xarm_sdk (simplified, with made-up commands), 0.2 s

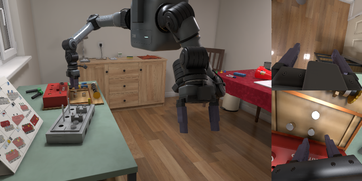R 367 -440 94, 0 1 -100, -26 97 1, 45. L 220 595 227, 16 41 -90, 98 -19 9, 94. Base. Camera 634 980 511, -45 -84 -31, -88 47 1
right.set_servo_cartesian([367.2, -439.8, 93.8, 179.6, -0.1, -164.8])
right.set_gripper_position(411)
left.set_servo_cartesian([220.4, 595.0, 227.2, 174.3, -25.8, 81.5])
left.set_gripper_position(850)
base.move(0.0, 0.0, 0.0)

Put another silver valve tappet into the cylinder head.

right.set_servo_cartesian([364.0, -458.2, 73.4, 179.8, 0.0, -165.8])
left.set_servo_cartesian([220.8, 595.2, 227.4, 174.3, -25.9, 81.4])
